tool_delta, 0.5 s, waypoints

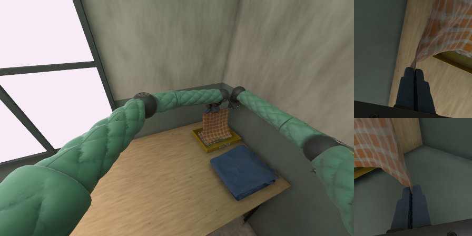R 433 537 909, 8 83 55, -33 -50 80, 2. L 228 535 825, -27 86 42, 33 50 -80, 2. Base. Head 8 35. Camera 821, 0 58 81, 100 0 0

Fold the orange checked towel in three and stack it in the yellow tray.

R513524543500500500503 L504477545500500500498 B500500500
